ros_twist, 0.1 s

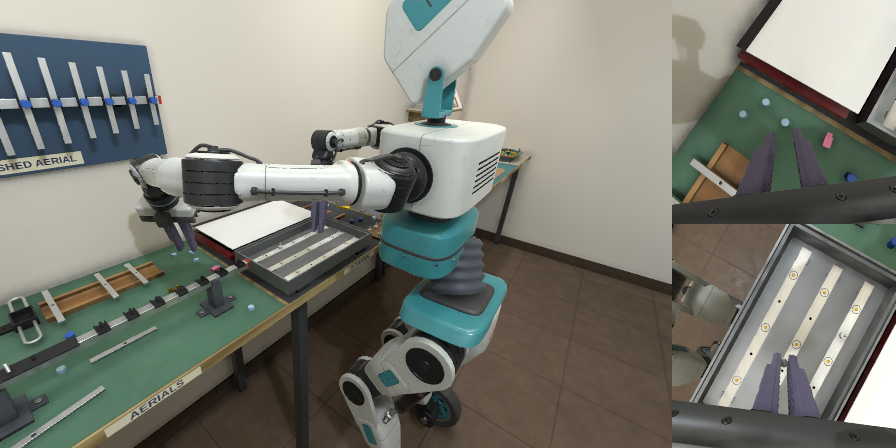R 344 112 887, -8 19 -98, 94 34 -1, 10. L 558 416 871, 24 -29 -93, -77 -64 -1, 26. Base. Camera -232 754 1306, 56 -71 -42, -78 -63 3

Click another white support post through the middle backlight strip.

right_twist: {linear: {x: 0.030, y: 0.226, z: -0.063}, angular: {x: 0.00, y: 0.00, z: 0.00}}
right_gripper: {position: 0.000}
left_twist: {linear: {x: 0.000, y: 0.000, z: 0.000}, angular: {x: 0.00, y: 0.00, z: 0.00}}
left_gripper: {position: 0.026}
cmd_vel: {linear: {x: 0.000, y: 0.000}, angular: {z: 0.00}}
